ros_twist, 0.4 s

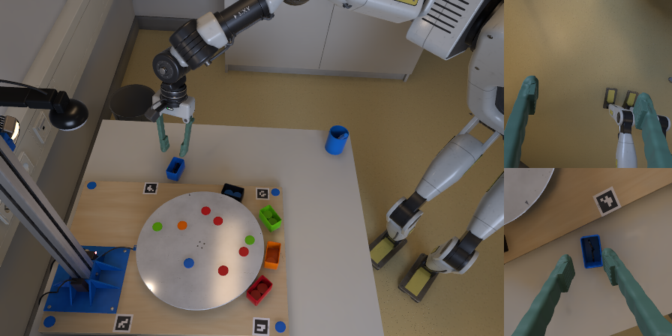R 707 -640 116, 21 12 -97, 50 -87 0, 38. L 525 401 289, 0 0 -100, 0 -100 0, 124. Camera 1047 -36 950, -44 -40 -81, -72 69 5

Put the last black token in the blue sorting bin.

right_twist: {linear: {x: -0.019, y: 0.011, z: 0.087}, angular: {x: 0.00, y: -0.02, z: 0.00}}
right_gripper: {position: 0.060}
left_twist: {linear: {x: 0.000, y: 0.000, z: 0.000}, angular: {x: 0.00, y: 0.00, z: 0.00}}
left_gripper: {position: 0.124}
